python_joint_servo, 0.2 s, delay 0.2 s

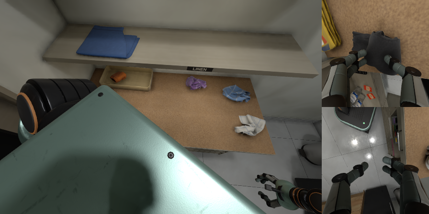R joints -18 45 121 47 -91 -3, 340 -343 988, 4 10 -99, 91 41 7, 32, tips 0 -25 145, 12 24 147, -12 24 146. L joints -41 19 116 -8 -85 120, 155 404 863, -13 41 -90, 26 -86 -43, 40, tips 0 29 145, 12 -28 146, -12 -28 146. Torso joints 891. Base. Head 40 62. Camera 100 41 1633, 36 30 -88, 64 -77 0
right.servo_j([-0.308, 0.780, 2.116, 0.819, -1.592, -0.044])
right.gripper.move(0.032)
right.move_thumb(0.000, -0.025, 0.145)
right.move_index(0.012, 0.024, 0.147)
right.move_middle(-0.012, 0.024, 0.146)
left.servo_j([-0.720, 0.335, 2.018, -0.142, -1.492, 2.091])
left.gripper.move(0.040)
left.move_thumb(0.000, 0.029, 0.145)
left.move_index(0.012, -0.028, 0.146)
left.move_middle(-0.012, -0.028, 0.146)
torso.move(0.891)
base.move(0.000, 0.000, 0.000)
head.move(0.697, 1.080)

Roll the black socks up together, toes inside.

right.move_middle(-0.012, 0.025, 0.147)
left.servo_j([-0.698, 0.299, 1.989, -0.166, -1.489, 2.089])
left.gripper.move(0.038)
left.move_thumb(0.000, 0.030, 0.145)
left.move_index(0.012, -0.028, 0.147)
left.move_middle(-0.012, -0.028, 0.147)
